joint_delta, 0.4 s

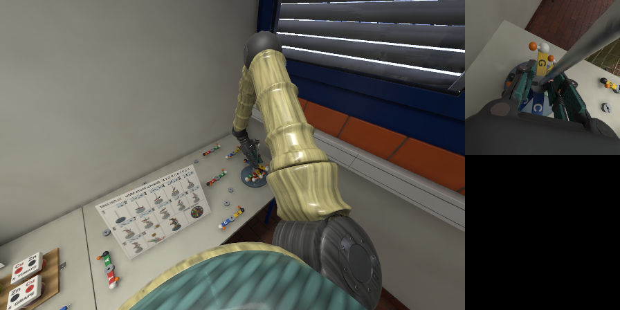R joints 122 31 -15 94 -32 -60 -15, 517 -625 140, -63 -9 -77, -14 99 0, 33. Torso joints 787. Base. Head -42 43. Camera 112 -57 841, 54 -49 -68, -67 -74 0

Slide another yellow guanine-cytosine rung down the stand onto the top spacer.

R490501504495501506500490 B500500500
